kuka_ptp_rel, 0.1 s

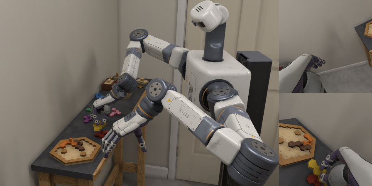R joints 104 57 -123 134 35 -70 104, 478 -207 933, 10 4 -99, 98 -16 9, 4, tips 15 37 124, 24 55 125, 7 57 126, -10 41 60, -21 41 54. L joints 73 85 -50 141 77 -84 55, 401 300 1090, 0 0 -100, -100 0 0, 96, tips 15 12 123, 21 -106 124, 4 -106 125, -12 -107 122, -28 -104 102. Torso joints 696. Base. Camera 472 1265 1672, -11 -92 -38, -99 11 2

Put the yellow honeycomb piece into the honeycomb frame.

R: PTP_REL {A1 0.14, A2 0.11, A3 -0.33, A4 -1.37, A5 -0.64, A6 5.69, A7 -5.68}
R: GRIP(0.0)
